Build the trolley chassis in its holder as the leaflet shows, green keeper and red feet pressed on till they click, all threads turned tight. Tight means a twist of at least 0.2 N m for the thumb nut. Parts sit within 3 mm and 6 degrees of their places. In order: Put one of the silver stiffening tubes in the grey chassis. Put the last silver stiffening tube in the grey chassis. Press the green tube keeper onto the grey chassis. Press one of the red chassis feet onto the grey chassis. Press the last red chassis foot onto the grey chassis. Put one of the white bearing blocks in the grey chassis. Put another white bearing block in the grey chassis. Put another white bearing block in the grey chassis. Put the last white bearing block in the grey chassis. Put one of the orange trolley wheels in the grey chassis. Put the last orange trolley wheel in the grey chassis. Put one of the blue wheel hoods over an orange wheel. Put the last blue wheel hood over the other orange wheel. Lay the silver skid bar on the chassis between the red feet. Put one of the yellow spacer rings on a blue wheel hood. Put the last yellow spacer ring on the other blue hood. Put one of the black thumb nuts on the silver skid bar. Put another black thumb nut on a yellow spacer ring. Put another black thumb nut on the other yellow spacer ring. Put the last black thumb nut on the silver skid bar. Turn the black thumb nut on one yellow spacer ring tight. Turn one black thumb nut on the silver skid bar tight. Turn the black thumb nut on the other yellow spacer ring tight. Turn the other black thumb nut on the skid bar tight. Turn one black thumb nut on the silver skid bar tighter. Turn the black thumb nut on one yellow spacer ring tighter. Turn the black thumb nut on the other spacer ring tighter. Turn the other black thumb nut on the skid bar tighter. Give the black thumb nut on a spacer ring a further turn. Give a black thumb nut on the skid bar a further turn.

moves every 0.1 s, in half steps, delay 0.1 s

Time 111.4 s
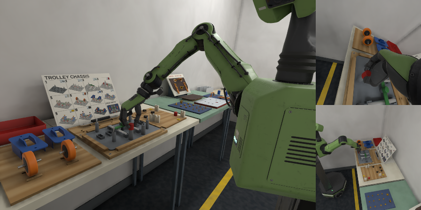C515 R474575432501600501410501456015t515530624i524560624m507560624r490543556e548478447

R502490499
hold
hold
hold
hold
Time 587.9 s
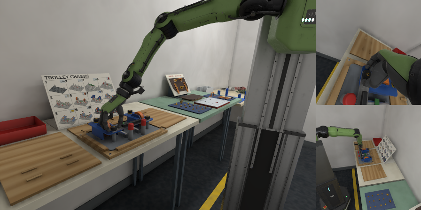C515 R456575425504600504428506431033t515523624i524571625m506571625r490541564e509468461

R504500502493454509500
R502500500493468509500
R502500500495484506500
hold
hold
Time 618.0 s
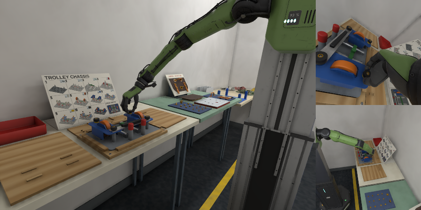C515 R465575487495600501420497441022t515528624i524564626m507565625r490540566e534475497

Rt500506499i499496499m500498499
Rt502519494i498490497m499492497r500500498
Rt503530488i497484494m499486494r500500497
Rr500500497
R500498500500502498500t503530488i497483494m500485493r500500497
R500498498500508498500t503529488r500500497
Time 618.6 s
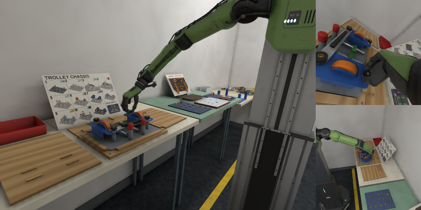C515 R465575487496600500419497441018t515530624i524562625m506564625r490540562e533475497

R498498498501514496500r500500497
R500498500501516494500r500500497
R498500500501518494500
R498498500501518494500t505531487m498484493r500501497
R498498500501518496500t507535484i497483493m498483492
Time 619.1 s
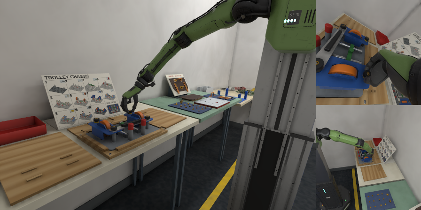C515 R465575487501600501411501454018t512530624i524561625m507564625r490541558e532472497

R498500500501520496500
R498498500502520498500m500484493r500501499
R498498500502520498500t510535484
R498498502502520498500
R498498502502522498500
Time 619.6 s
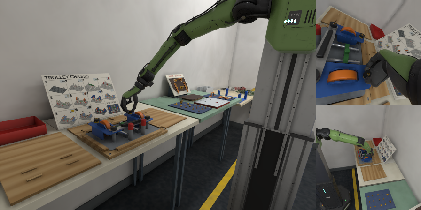C515 R465575486504600501405504470017t509530624i524560625m507563624r490542556e530469497

R498498502502522500500
R498498502502520500500t514535484i497485494r499501500
R499498504500520502500
R499498504500522502500t517536484m498483493
R499498504500522502500
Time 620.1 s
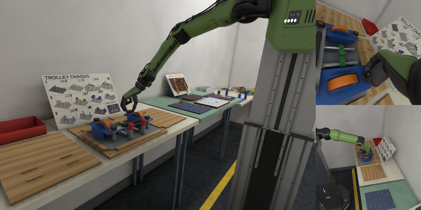C515 R465575486503600500401503488016t507530623i524559624m506564625r489543556e530468496

R499498504500522502500
R499498504500522502500t520536483
R499498504501522504500
R501498504499520504500
R502496502499518504500t521536483i497484494
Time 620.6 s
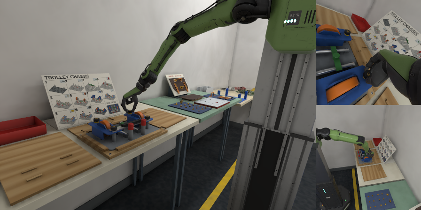C515 R465575487500600499400500508015t507531623i524560625m505562625r489543556e529467496

R500498502499516504500
R500498500499514504500t522535483i496483493
R501496496498510502500t521535483i495481492m501489494
hold
hold
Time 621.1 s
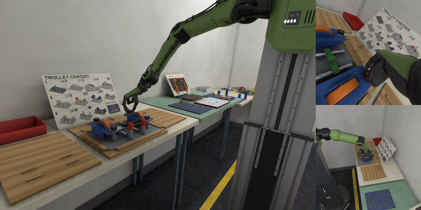C515 R465575488498600499401498516013t509532623i525561625m505559624r489543556e529467496

Ri495479491
hold
Rt512518494i497489496m500494497
Rt500501500i500500501m500499500
R501498494500500500500t500499500i500502500m500501500
Rt501498500i500503500m500502500
Rt502497500i500504500m500504500
